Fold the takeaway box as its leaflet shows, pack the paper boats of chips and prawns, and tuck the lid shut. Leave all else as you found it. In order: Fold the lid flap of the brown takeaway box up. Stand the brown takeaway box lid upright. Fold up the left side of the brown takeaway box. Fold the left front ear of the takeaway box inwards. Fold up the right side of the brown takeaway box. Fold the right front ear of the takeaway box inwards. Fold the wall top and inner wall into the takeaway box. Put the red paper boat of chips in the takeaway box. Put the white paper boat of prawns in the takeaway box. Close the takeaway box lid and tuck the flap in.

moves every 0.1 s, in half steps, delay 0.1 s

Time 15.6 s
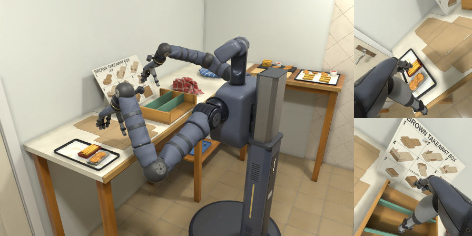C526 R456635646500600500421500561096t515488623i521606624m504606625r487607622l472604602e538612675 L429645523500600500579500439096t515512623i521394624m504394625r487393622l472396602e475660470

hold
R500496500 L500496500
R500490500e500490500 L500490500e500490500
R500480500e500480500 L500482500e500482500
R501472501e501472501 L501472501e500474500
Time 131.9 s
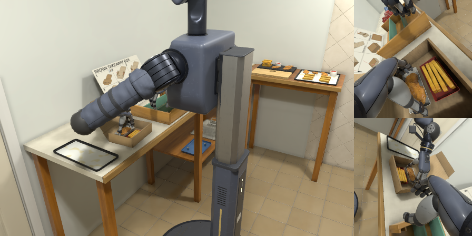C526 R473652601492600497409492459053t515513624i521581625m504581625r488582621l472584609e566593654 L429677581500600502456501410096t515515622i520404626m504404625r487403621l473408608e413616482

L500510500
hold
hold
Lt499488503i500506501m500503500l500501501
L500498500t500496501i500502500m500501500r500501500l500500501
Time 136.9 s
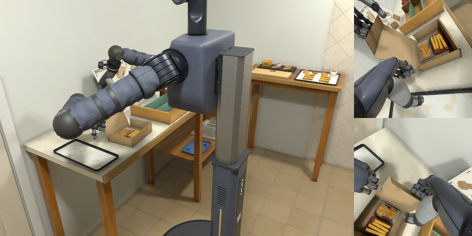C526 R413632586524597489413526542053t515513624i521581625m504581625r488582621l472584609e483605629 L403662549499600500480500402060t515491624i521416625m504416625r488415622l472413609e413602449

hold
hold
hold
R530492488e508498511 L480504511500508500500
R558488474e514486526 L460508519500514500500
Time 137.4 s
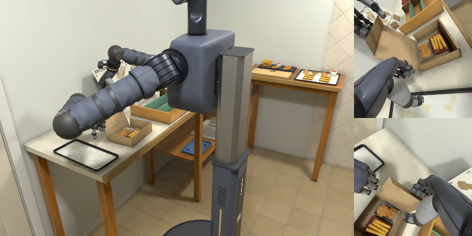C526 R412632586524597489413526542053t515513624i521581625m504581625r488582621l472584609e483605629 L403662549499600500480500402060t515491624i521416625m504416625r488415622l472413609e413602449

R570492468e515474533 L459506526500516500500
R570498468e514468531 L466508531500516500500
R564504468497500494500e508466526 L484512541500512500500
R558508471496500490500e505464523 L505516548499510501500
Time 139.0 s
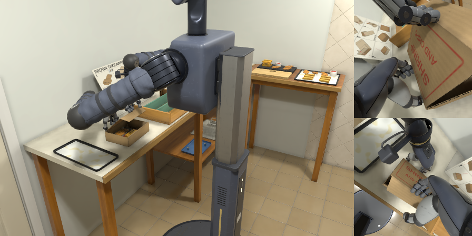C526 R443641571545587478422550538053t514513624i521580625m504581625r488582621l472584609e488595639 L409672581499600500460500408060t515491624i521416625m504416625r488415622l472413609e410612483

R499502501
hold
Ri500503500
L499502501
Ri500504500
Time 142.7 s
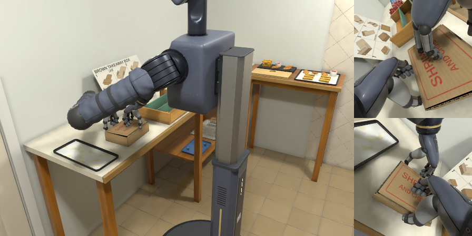C526 R440666572508600496411509545061t515509625i521585625m504585625r488585622l473585610e493608637 L409672582499600500461500408060t515491624i521416625m504416625r488415622l472413609e410612484

Rm500501500 Li500499500
Rm500499500l500501500
Li499500500
L500500500
hold
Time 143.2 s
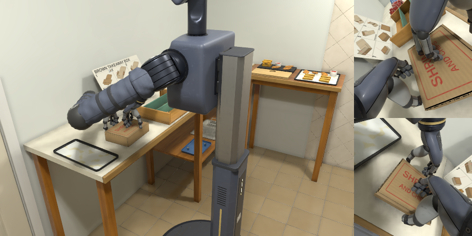C526 R440666572514599493412516544064t515507625i521587625m504586625r488586621l473589609e492606637 L409672582499600500461500408061t515491624i521415625m504416625r488415622l472413609e410612484

hold
R500504500i501499501
Li501500500
hold
hold
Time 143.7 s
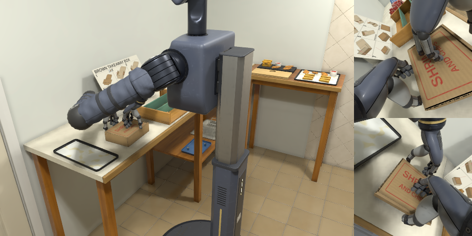C526 R440666572514599493412515544064t515507625i521586626m504586625r488586621l473588609e492607637 L409672582499600500461500408060t515491624i521415625m504416625r488415622l472413609e410612484

R500490500 L491500503
R501478501 L484496507
R503458506i499500499 L482470504
R507444516500498500500 L484446496e485470490
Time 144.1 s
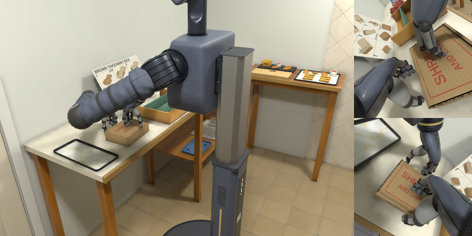C526 R441663573514599493412516544064t515507625i522586626m504586625r488586621l473588609e492606637 L407672582500600500461500408060t515491624i521415625m504416625r488415622l472413609e410612485

R519444531501490501500 L492440477500494500500
R531452548501480504500 L500444458500488500500
R546466570501468507500e594452573 L511452431500478500500
R557476587503456511500e635444581 L518460410500468500500
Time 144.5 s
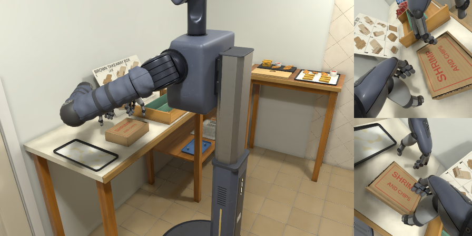C526 R445652581512599495407513534064t515507625i521586625m504586625r488586621l473588609e498599645 L406659576499600501467500406060t515491624i521415625m504415625r488415622l472413609e407606478

R564480594501452513500e666440573 L524464396499464499500
R564480594501452513500 L527466390499464499500
R558482588501456510500 L527466390499464499500
R549484576501462510500 L524466396499464499500
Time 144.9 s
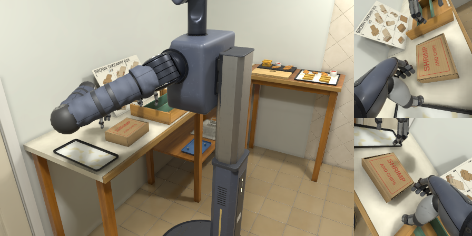C526 R459647602504600500400504500064t515507625i521586625m504586625r488586621l473588609e532586660 L411651553499600500494500400060t515491624i521415625m504415625r488415622l472413609e410599453

R528492546500478506500 L518476415499470499500
L513484442500480500500
L505492470499490499500
hold
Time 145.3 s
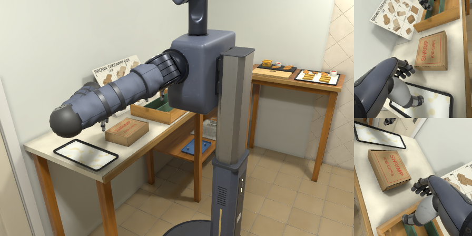C526 R464646610500600500401500486064t515507625i521586625m504586625r488586621l473588609e551580660 L415646536499600500513500401060t515491624i521415625m504415625r488415622l472413609e419592433

R499500501500500500500
hold
hold
hold
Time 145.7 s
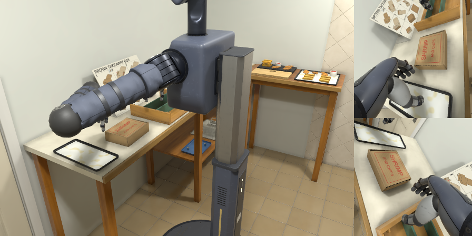C526 R463646610500600500401500486064t515507625i521586625m504586625r488586621l473588609e551580660 L414646536500600499514500401060t515491624i521415625m504415625r488415622l472413609e419591432

hold
hold
hold
hold
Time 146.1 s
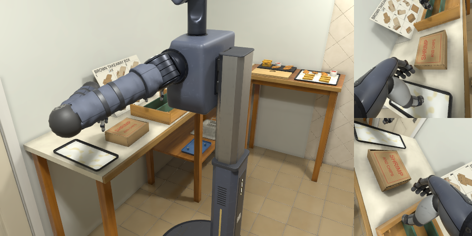C526 R463646610500600500401500486064t515507625i521586625m504586625r488586621l473588609e551580660 L414646536500600499514499401060t515491624i521415625m504415625r488415622l472413609e419591433

hold
hold
hold
hold
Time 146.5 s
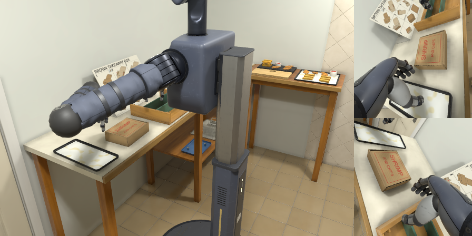C526 R463646610500600500401500486064t515507625i521586625m504586625r488586621l473588609e551580660 L414646536500600499514499401060t515491624i521415625m504415625r488415622l472413609e419591433

hold
hold
hold
hold
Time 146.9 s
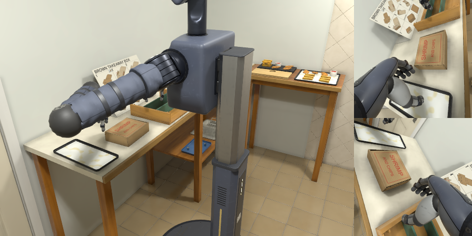C526 R463646610500600500401500486064t515507625i521586625m504586625r488586621l473588609e551580660 L414646536500600499514499401060t515491624i521415625m504415625r488415622l472413609e419591433

done
